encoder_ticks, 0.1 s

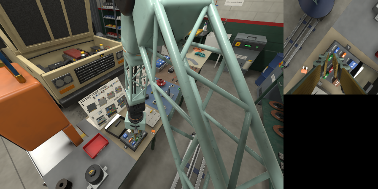R joints -59 44 126 1 10 27, 345 523 107, 0 0 -100, -51 86 0, 16. Torso joints 295. Camera 47 260 871, 60 44 -67, 59 -80 0
1378,2547,3482,2055,2161,2361,16,295

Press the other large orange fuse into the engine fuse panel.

1396,2548,3472,2041,2171,2145,37,295
